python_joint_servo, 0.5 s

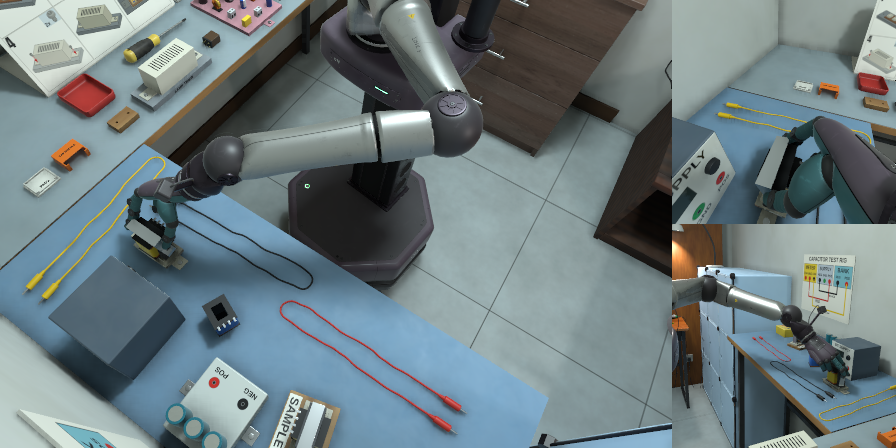R joints -54 90 -79 97 89 32 51, 657 -45 65, 53 9 -84, 15 -99 -2, 65, tips 15 9 125, 23 92 128, 7 86 125, -10 43 56, -22 42 51. Torso joints 705. Camera 767 441 839, -40 -28 -87, -65 76 6
arm.servo_j([-0.934, 1.573, -1.381, 1.693, 1.553, 0.565, 0.886])
arm.gripper.move(0.065)
arm.move_thumb(0.015, 0.009, 0.125)
arm.move_index(0.023, 0.092, 0.128)
arm.move_middle(0.007, 0.086, 0.125)
arm.move_ring(-0.010, 0.043, 0.056)
arm.move_little(-0.022, 0.042, 0.051)
torso.move(0.705)

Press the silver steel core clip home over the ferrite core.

arm.servo_j([-0.956, 1.578, -1.326, 1.745, 1.758, 0.448, 0.766])
arm.gripper.move(0.050)
arm.move_thumb(0.020, 0.064, 0.105)
arm.move_index(0.023, 0.078, 0.129)
arm.move_middle(0.005, 0.061, 0.119)
